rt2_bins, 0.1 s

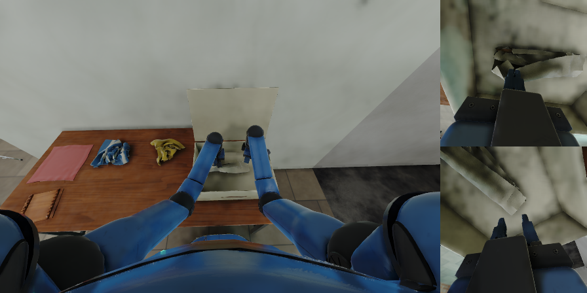R 560 -186 133, 0 0 -100, 90 -43 0, 36. L 547 2 110, 0 0 -100, 0 -100 0, 2. Base. Camera 104 -3 874, 60 -2 -80, -4 -100 0

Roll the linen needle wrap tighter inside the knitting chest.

0 128 128 129 128 128 133 158 127 128 128 128 128 128 253 128 128 128
